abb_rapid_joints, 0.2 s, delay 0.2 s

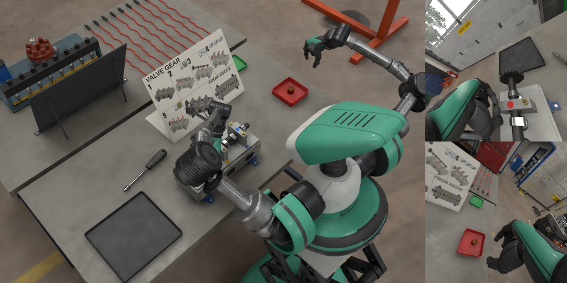R joints 114 87 -80 114 -103 86 -140, 472 -399 250, 0 0 -100, 97 -25 0, 23, tips 15 21 125, 15 73 125, 6 44 74, -10 40 66, -21 39 59. L joints 145 26 -134 107 122 -101 172, 414 193 155, 0 0 -100, 44 -90 0, 0, tips 18 -35 106, 19 -56 108, 6 -43 69, -10 -40 62, -21 -40 56. Torso joints 226. Base. Camera -263 698 1404, 47 -38 -80, -65 -76 -2
T_ROB_R: MoveAbsJ [114.1,86.8,-79.6,114.1,-102.9,85.6,-139.8], vmax, fine, tool0;
T_ROB_R: g_MoveTo 22.8;
T_ROB_R: Set_thumb [14.9,20.6,124.7];
T_ROB_R: Set_index [15.0,73.2,125.1];
T_ROB_R: Set_middle [5.8,43.5,74.3];
T_ROB_R: Set_ring [-9.6,40.2,65.6];
T_ROB_R: Set_little [-21.3,38.9,59.4];
T_ROB_L: MoveAbsJ [144.7,25.6,-134.3,106.6,122.3,-101.2,172.0], vmax, fine, tool0;
T_ROB_L: g_MoveTo 0.0;
T_ROB_L: Set_thumb [17.8,-34.9,105.6];
T_ROB_L: Set_index [19.2,-56.1,107.8];
T_ROB_L: Set_middle [6.2,-43.4,69.1];
T_ROB_L: Set_ring [-9.6,-40.4,61.6];
T_ROB_L: Set_little [-20.8,-40.0,55.6];
Set_torso [226.1];
Set_base [0.0,0.0,0.0];

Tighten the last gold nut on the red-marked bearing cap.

T_ROB_R: MoveAbsJ [114.1,86.6,-79.6,114.0,-102.9,85.7,-139.8], vmax, fine, tool0;
T_ROB_R: g_MoveTo 22.6;
T_ROB_R: Set_thumb [15.0,20.6,124.7];
T_ROB_R: Set_index [15.0,73.4,125.2];
T_ROB_R: Set_middle [5.7,43.6,74.5];
T_ROB_R: Set_ring [-9.7,40.2,65.1];
T_ROB_R: Set_little [-20.7,39.2,59.6];
T_ROB_L: MoveAbsJ [148.3,36.3,-130.2,124.7,97.3,-94.7,142.1], vmax, fine, tool0;
T_ROB_L: Set_thumb [17.7,-36.9,104.7];
T_ROB_L: Set_index [19.1,-51.6,106.0];
T_ROB_L: Set_middle [6.2,-43.5,65.2];
T_ROB_L: Set_ring [-9.6,-41.4,58.2];
T_ROB_L: Set_little [-21.2,-41.5,52.3];
Set_base [0.0,0.1,0.0];
